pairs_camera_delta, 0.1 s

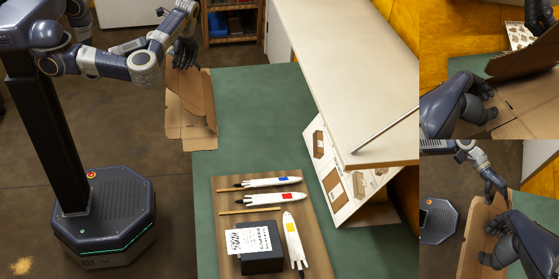R -121 -282 1602, -29 92 28, 26 -21 94, 43, tips 15 18 124, 21 76 125, 4 76 125, -13 77 122, -28 79 109. L -85 -264 1807, 27 96 -2, -92 27 30, 21, tips 15 -29 124, 21 -64 125, 4 -65 125, -13 -67 122, -28 -68 109. Base. Camera 1870, -5 -74 -67

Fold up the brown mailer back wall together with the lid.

R: position x=+24 y=+22 z=+10 rotation rx=+5.2 ry=-2.4 rz=-1.4 grip=+4 thumb thumb_x=+0 thumb_y=-1 thumb_z=+0 index index_x=+0 index_y=+3 index_z=+0 middle middle_x=+0 middle_y=+1 middle_z=+0 ring ring_x=+0 ring_y=+1 ring_z=+0 little little_x=+0 little_y=+1 little_z=+0 | L: position x=+1 y=+11 z=+9 rotation rx=+0.0 ry=-1.3 rz=+1.6 grip=+2 thumb thumb_x=-3 thumb_y=+2 thumb_z=+0 index index_x=+0 index_y=+0 index_z=+0 ring ring_x=-2 ring_y=-5 ring_z=+2 little little_x=+0 little_y=+0 little_z=+0 | base forward=+0 left=+0 turn_left=+0.0
